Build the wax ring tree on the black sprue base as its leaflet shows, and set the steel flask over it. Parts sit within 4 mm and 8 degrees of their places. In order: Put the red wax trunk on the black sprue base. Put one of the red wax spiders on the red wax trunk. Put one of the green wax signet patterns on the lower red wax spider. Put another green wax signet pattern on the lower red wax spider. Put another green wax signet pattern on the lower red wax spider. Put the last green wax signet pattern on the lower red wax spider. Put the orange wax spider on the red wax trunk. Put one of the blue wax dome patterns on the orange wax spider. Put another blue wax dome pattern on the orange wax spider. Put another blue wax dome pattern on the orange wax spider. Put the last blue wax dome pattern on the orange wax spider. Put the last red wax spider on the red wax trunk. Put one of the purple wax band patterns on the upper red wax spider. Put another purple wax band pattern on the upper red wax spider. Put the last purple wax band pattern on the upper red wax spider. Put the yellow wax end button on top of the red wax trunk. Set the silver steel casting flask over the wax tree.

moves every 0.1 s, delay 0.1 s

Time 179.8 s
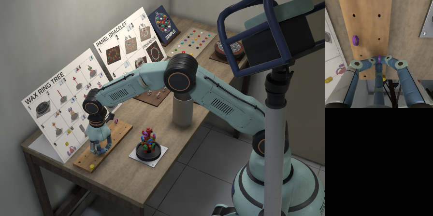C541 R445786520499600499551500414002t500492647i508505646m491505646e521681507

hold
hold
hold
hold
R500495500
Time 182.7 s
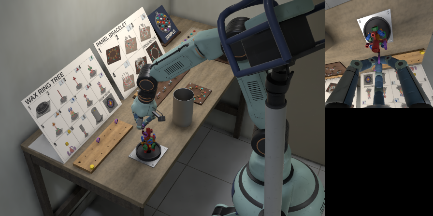C541 R487759529487598513405491472002t500492646i508505646m492505647e562646502

R501506500501500501500
R500505500
R500502500
hold
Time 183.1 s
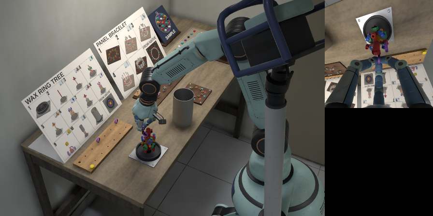C541 R487761529485598515405490472002t500492646i508505646m492505647e562646502

hold
hold
hold
R500502500
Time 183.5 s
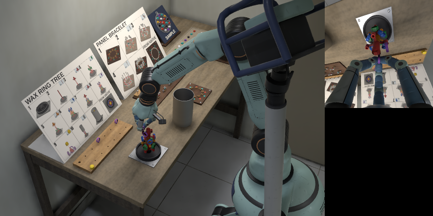C541 R487761530485598515405490472002t500492646i508505646m492505647e562646502

R500503500
hold
R499501501t500499500i501501500m499501500
R499500501t500496500i503502500m497502500
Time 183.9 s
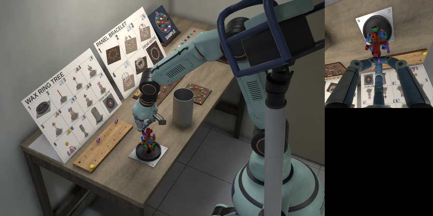C541 R487762530485598515405490472002t500492646i508505646m492505647e561646502

R499500501t500495500i504502500m496502500
R499500501499500499500t500496500
R498500502497501497500
R497500503494502494500t500499500
